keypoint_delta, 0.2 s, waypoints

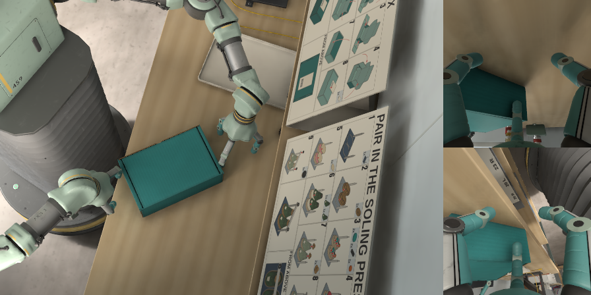R -260 1544 446, 13 95 28, -36 -21 91, 74, tips 0 -44 147, 38 22 147, -39 23 147. L 87 1548 572, -15 96 -24, 99 15 -1, 110, tips 0 63 147, 55 -31 147, -55 -32 146. Base. Camera 1593, 3 94 35, 100 -4 0

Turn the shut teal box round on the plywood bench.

R489486489491496521508505479t500512500i489494500m510494500 L507487516478497501524506502t500488500i489506500m511506500 B500500500
